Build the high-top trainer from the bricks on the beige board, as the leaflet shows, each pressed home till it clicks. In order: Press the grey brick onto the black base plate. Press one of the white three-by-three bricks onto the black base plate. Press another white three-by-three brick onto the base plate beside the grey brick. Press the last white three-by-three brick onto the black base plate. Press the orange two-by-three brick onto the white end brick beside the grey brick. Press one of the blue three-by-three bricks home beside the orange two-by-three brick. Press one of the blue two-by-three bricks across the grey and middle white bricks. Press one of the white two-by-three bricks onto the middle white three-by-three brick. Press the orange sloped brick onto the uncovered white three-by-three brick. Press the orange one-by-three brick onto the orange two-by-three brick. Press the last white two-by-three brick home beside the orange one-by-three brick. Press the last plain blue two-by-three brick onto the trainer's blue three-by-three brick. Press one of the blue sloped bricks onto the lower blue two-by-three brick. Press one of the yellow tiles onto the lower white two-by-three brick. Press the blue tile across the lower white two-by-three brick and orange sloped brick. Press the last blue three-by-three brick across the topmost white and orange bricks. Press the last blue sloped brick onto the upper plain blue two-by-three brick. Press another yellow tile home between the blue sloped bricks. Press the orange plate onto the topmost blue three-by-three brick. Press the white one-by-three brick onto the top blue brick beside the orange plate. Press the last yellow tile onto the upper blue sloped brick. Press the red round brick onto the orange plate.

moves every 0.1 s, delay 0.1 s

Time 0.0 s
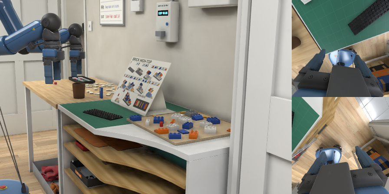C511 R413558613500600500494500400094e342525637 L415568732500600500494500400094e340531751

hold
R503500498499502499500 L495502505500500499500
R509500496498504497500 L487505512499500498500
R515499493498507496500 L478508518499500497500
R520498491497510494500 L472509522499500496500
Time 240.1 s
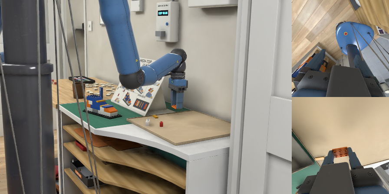C511 R540594660500600500538500408047e492551598 L377592628498600491593499464094e363531554

R442494534500468501500
R442494534500468501500
R442493534500468501500
R442493534500468501500
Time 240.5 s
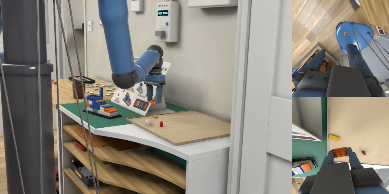C511 R514591674501600500577499436047e486551602 L377592628498600491593499464094e363531554

R442493534500468501500
R443493534500468501500
R442493535500468501500
R442493535500468500500
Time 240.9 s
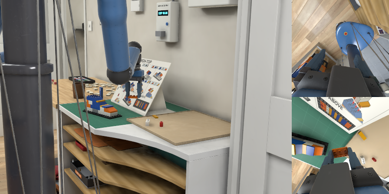C511 R486588690500600499599499486047e478546615 L377592628498600491593499464094e363531554

R442493534501468500500
R442493534501468501500
R442493533500468501500
R444494533500469501500
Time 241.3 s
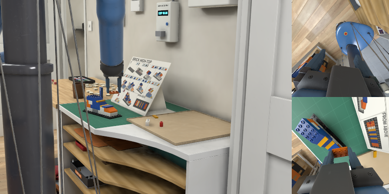C511 R460585705501600499594500534047e468538629 L377592628498600491593499464094e363531554

R450498530500473501500
R458502525501477501500
R471508517501484500500
R484512510501491500500
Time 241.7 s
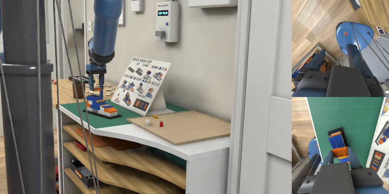C511 R440585716501600499574500567047e459527640 L377592628498600491593499464094e363531554

R494511504
R498508501500499501500
R500505500
hold
